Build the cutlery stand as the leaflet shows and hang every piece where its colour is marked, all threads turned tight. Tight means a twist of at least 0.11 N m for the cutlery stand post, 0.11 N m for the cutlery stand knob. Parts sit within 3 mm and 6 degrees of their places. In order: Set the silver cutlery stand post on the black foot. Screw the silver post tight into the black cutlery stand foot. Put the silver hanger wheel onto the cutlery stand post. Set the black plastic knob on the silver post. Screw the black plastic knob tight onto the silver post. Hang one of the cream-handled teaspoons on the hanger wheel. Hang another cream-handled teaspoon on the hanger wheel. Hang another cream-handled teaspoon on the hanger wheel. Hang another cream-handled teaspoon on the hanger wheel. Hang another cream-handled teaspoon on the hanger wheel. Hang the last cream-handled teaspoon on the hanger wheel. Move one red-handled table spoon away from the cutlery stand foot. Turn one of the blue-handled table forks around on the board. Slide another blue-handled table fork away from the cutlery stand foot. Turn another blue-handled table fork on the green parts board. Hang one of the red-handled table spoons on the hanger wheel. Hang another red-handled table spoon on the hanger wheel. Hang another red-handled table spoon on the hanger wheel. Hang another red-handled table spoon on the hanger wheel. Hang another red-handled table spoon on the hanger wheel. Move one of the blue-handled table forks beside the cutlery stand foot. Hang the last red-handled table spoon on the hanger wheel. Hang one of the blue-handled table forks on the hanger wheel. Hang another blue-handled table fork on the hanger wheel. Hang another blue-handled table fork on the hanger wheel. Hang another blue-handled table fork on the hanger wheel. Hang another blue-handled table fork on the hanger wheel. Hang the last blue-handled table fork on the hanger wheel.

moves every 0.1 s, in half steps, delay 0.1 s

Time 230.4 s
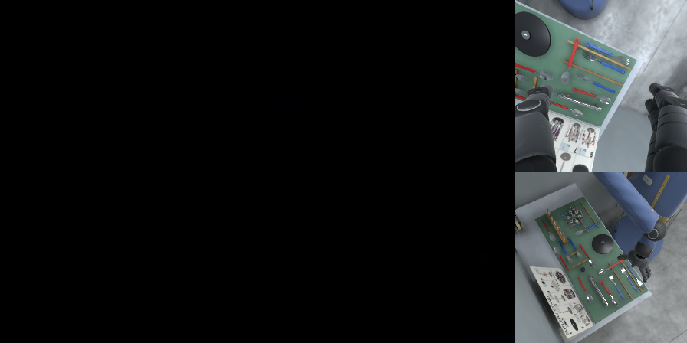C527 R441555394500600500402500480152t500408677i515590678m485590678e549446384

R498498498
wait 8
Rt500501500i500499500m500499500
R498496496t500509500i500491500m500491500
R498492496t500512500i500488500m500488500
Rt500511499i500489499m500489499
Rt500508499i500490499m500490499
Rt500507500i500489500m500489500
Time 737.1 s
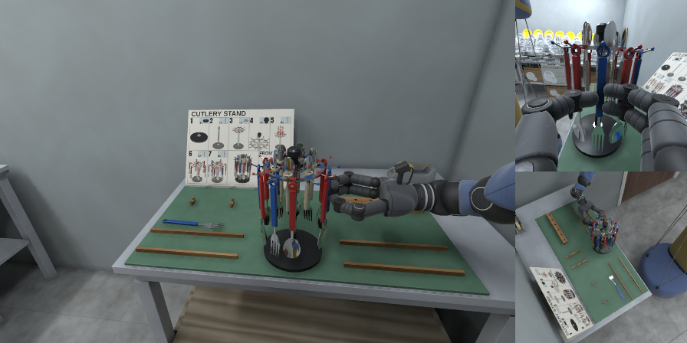C527 R535579380401502513513500599006t500485659i515513660m485513660e607481284

Rt500503499i500498499m500498499
Rt500501500i500499500m500499500
Rt500499500i500501500m500501500
Rt500497500i500502500m500502500
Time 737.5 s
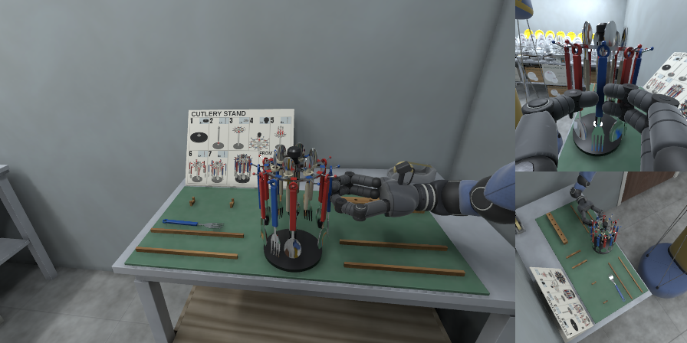C527 R536579380401501512512500599006t500485659i515513660m485513660e607482285

Rt500496500i500504500m500504500
Ri500504500
Rt500499499
hold
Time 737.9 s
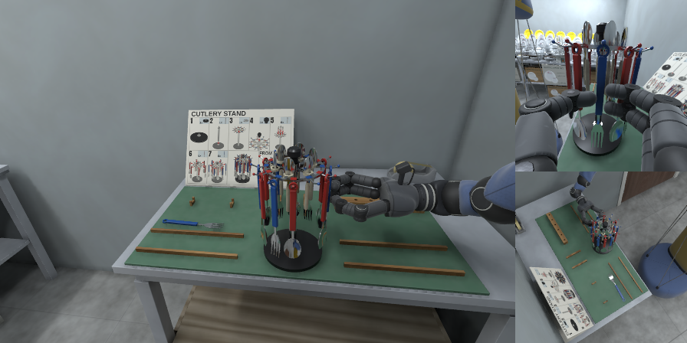C527 R536579380401501512512500599012t500481660i515516660m485516660e607482285

hold
hold
R510498497
R525498497
R542498506499500496500
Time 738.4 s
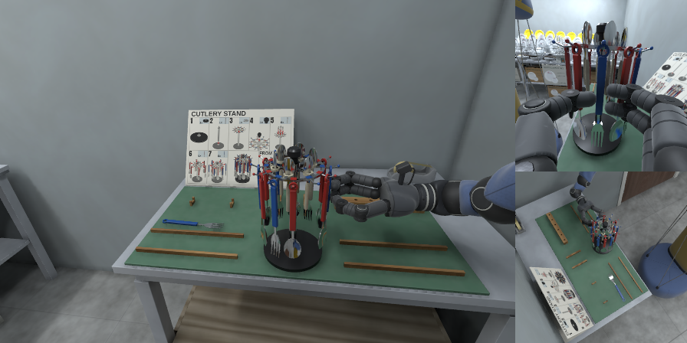C527 R537579380401501512512500599013t500481659i515517661m485517660e607482285

R554502522498500491500
R554510552496498485500
R543516578496498478500
R521518599494498472500
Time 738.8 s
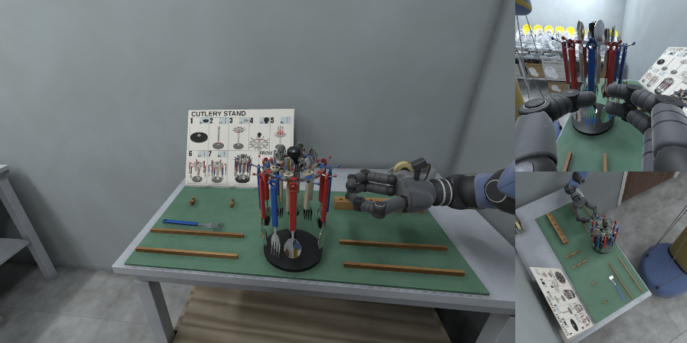C527 R548581385401507512512501599013t500481659i515517660m485517660e606481289

R503518605493498470500
R482516610492496469500e460474607
R466518615492496466500e450472614
R444520616491498462500e443464624
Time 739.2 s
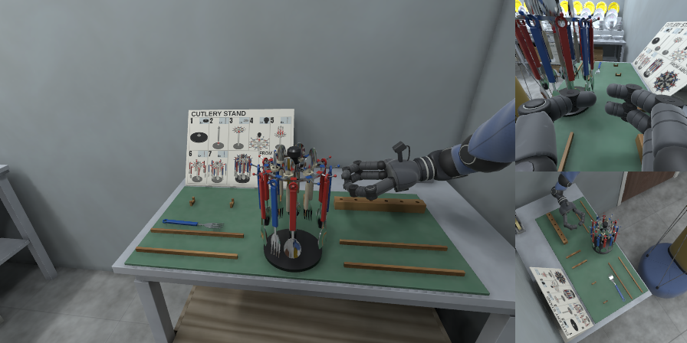C527 R551586408404527510511504599013t500481659i515517660m485517660e600476309

R424518613493498460500
R410516597494498462500
R396514585493498463500
R387514569493500463500e437478586
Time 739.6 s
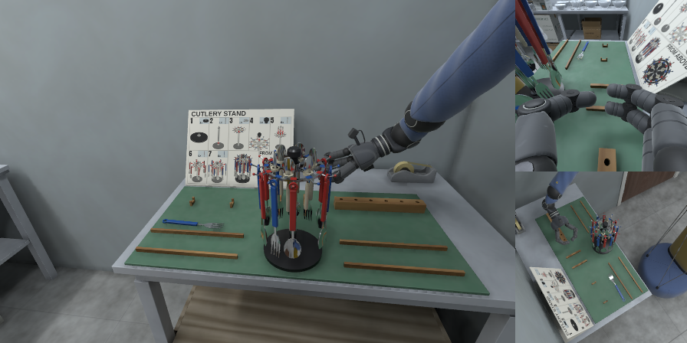C527 R536592431414550506510507599013t500481659i515517660m485517660e588467333

R377514556493500463500e436482578
R373514540493500463500e435486570
R366514527494498462500e431488571
R366514510494498462500e430492567
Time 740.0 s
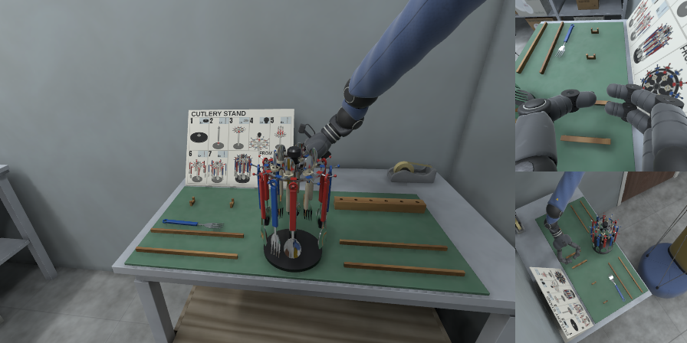C527 R511597445429571502512510599013t500481659i515517660m485517660e575462350

R363512497494500465500e431498558
R363512482494500465500e424496562
R367514469494500465500e418496561
R371512456494500465500e419510552
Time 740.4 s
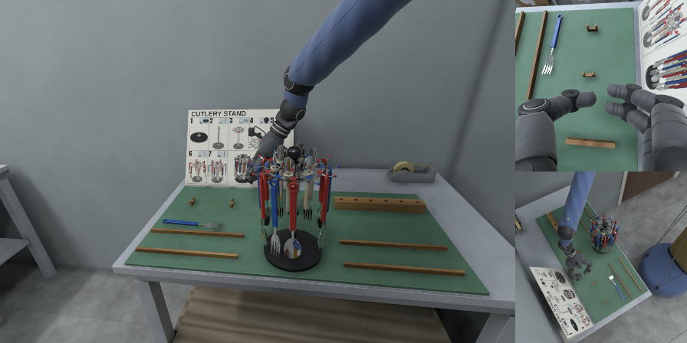C527 R483601445450586497515511598013t500481659i515517660m485517660e561460363

R374514444494500465500e412514553
R380514432494500465500e403506554
R388512423495500466500e398508553
R401518419496500468500e405532540
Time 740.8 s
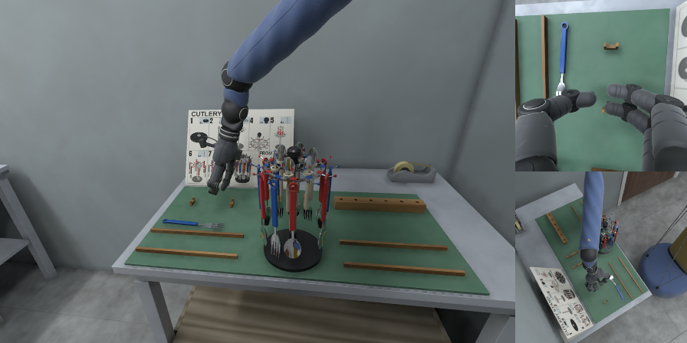C527 R457605433473596494518512598013t500481659i515517660m485517660e544461374

R410524419495500469500e410564527
R431530434495500476500e419568518
R452538456496500485500e437560509
R472538476498500491500e460556500
